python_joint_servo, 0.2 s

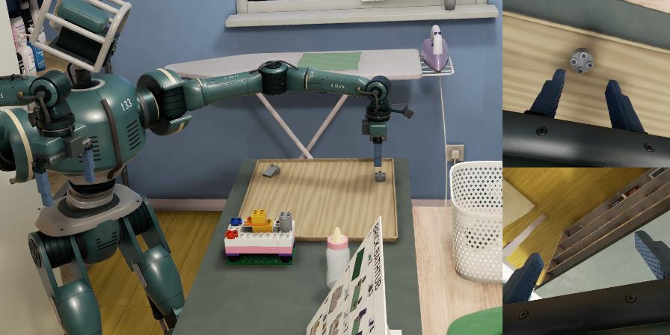R joints -32 139 50 93 130 -93 18, 433 -250 325, 1 0 -100, -35 94 -1, 110. L joints 99 76 -109 46 -81 86 12, 388 693 78, 0 -2 -100, 68 -73 1, 49. Torso joints 369. Base. Camera 1776 -779 945, -74 54 -40, 62 78 -7
right.servo_j([-0.550, 2.420, 0.881, 1.632, 2.267, -1.629, 0.312])
right.gripper.move(0.110)
left.servo_j([1.735, 1.328, -1.895, 0.800, -1.416, 1.493, 0.209])
left.gripper.move(0.049)
torso.move(0.369)
base.move(0.000, 0.000, 0.000)

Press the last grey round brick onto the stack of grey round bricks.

left.servo_j([1.687, 1.305, -1.898, 0.736, -1.383, 1.457, 0.162])
